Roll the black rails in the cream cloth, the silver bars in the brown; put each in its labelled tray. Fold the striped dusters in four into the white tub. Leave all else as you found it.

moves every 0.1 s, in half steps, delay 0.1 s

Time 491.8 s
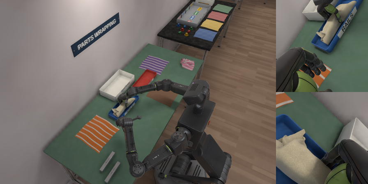C547 R463848527500600500407500537036t523504624i522557628m504554629r487551623l472562610e560798541 L473822453500600500548500412038t515480624i521427625m504427625r488426621l473424609e499793359

R504504500
R504504500
R504504500
R503492501
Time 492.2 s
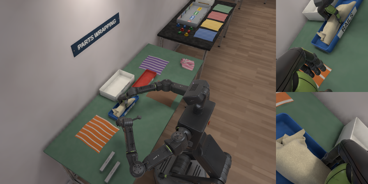C547 R463849527500600500407500537036t523505624i521557628m504554629r487551623l472562610e560799541 L473822453500600500548500412038t515480624i521427625m504427625r488426621l473424609e499793359

hold
hold
hold
hold
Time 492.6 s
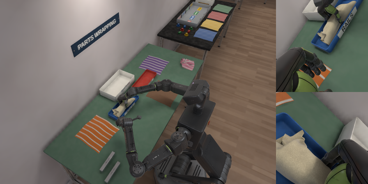C547 R463848527501600500407501537036t523505624i521557628m504554629r487551623l472562610e559799541 L473822453500600500548500412038t515480624i521427625m504427625r488426621l473424609e499793359

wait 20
R504496500
hold
R504498500
hold
hold
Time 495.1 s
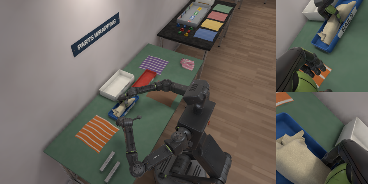C547 R463849527501600500407501537036t523505624i521557628m504554629r487551623l472562610e560799541 L473822453500600500548500412038t515480624i521427625m504427625r488426621l473424609e499793359

hold
R503496501
R503498501
hold
R503498501
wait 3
Rt496551487i498475490m501484491r501495497l500502500
Rt489500500i499508501m500508500r502508500l500508500
Rt488486498
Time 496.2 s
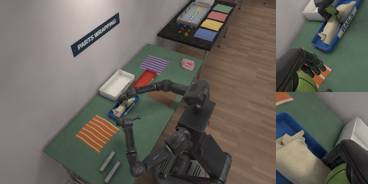C547 R463849527501600500407501537036t522505624i520558628m503554629r487552623l472563610e559799540 L473822453500600500548500412038t515480624i521427625m504427625r488426621l473424609e499793359

Rt489484498i500508501m501509500r501508500
Rt494481496i500508500m500508499r500508499
R503502501501500502500t497496499i501508500m500508499r499508499
Rt498503501i501508500m500508499r499509499
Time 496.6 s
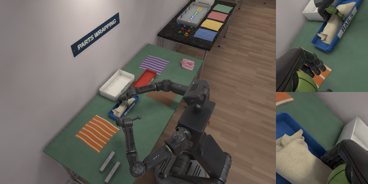C547 R463849527501600500407501537060t510490622i520567629m504564628r488561622l472570610e559799540 L473822453500600500548500412038t515480624i521427625m504427625r488426621l473424609e499793360

Rt499509502i501508499m500508498r499508500
Ri500508499m500508498
Ri500504499m500508498r500503500
Ri500499498m500508497
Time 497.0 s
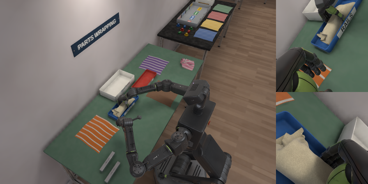C547 R463849527500600500407500537063t509495623i521576628m504571625r487571622l472570610e560800541 L473822453500600500548500412038t515480624i521427625m504427625r488426621l473424609e499793360

R503496501i500496499m500508498
Ri500495498m499506500
Ri500497499m499502503
Rm499493502
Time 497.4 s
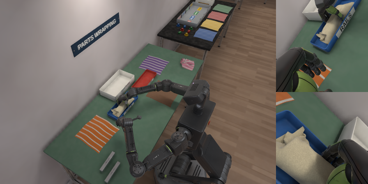C547 R463849527500600500407500537064t509496624i521574626m504577623r487572622l472570610e560800541 L473822453500600500548500412038t515480624i521427625m504427625r488426621l473424609e499794360

Rm500492502
Rt500501500m501491501
R504496500t500502500m501499500
R506490499m500502500
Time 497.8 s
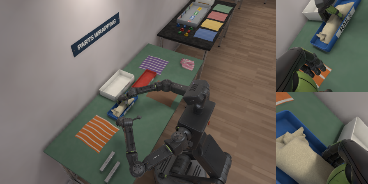C547 R463849527500600500407500537060t509496624i521572625m504570626r487572622l472570610e560799541 L473822453500600500548500412038t515480624i521427625m504427625r488426621l473424609e499794360

R504484500498500501500
R504476500m500502500
R504472500
R503464501t499501500
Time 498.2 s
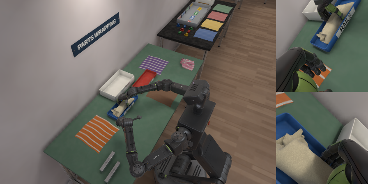C547 R463846527500600500407500537059t509498624i521572625m504572626r487572622l472570610e560798542 L473822453500600500548500412038t515480624i521427625m504427625r488426621l473424609e499793360

R503454501
R504450500
R505454501
R515458505
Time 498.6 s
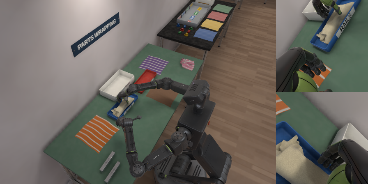C547 R464838527500600500407500537058t508499624i521572625m504572625r487572622l472570610e560794542 L473822453500600500548500412038t515480624i521427625m504427625r488426621l473424609e499793359

R529460508
R546462514e530482538
R562464521500498500500
R578468525
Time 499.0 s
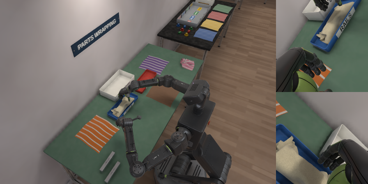C547 R469829528499600500407500537058t508499624i521572625m504572625r487572622l472570610e564791547 L473822453500600500548500412038t515480624i521427625m504427625r488426621l473424609e499793359

R589470527
R582474527
R564482520
R540490511
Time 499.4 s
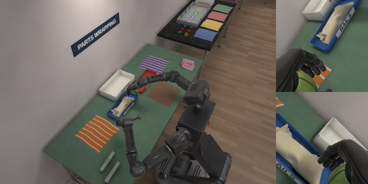C547 R486822534499600500407499537058t508499624i521572625m504572625r487572622l472570610e577789560 L473822453500600500548500412038t515480624i521427625m504427625r488426621l473424609e499793359

hold
R504498502
hold
Lt500501500i500499500m500499500r500499500l500499500
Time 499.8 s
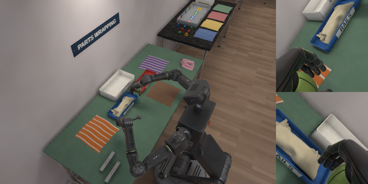C547 R491821536500600500407500536058t508499624i521572625m504572625r487572622l472570610e581789562 L473822453500600500548500412038t515480624i521427625m504427625r488426621l473424609e499793359

L499498491500498500500t500506500i500494500m500494500r500494500l500494500
L490498476500494500500
L478500457500490500500
L470502443500486500500
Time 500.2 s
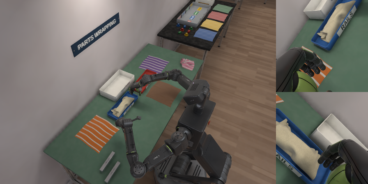C547 R491821536500600500407500537058t508499624i521572625m504572625r487572622l472570610e581789562 L471822451500600500549500413047t515484624i521422625m504422625r488422621l473419609e500793357

L467506438500482500500
L469508437498482501500
L469510437498484501500
L470512439500484500500
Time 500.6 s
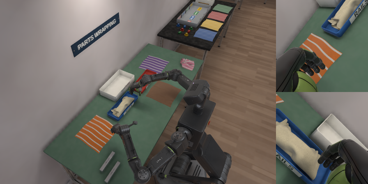C547 R491821536500600500407500536058t508499624i521572625m504572625r487572622l472570610e581789562 L464823437500600500560500420050t515486624i521421625m504421625r488420621l473418609e507791349

L470514439501482502500
L471516441499482503500
L472518442498484501500
L472518442500484500500
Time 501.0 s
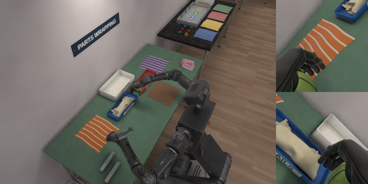C547 R491821536500600500407500536058t508499624i521572625m504572625r487572622l472570610e581789562 L457827423500600500570500428050t515486624i521421625m504421625r488420621l473418609e514788342

L473522441500482500500
L475526443500480500500
L476530445498480501500
L477534446498480501500
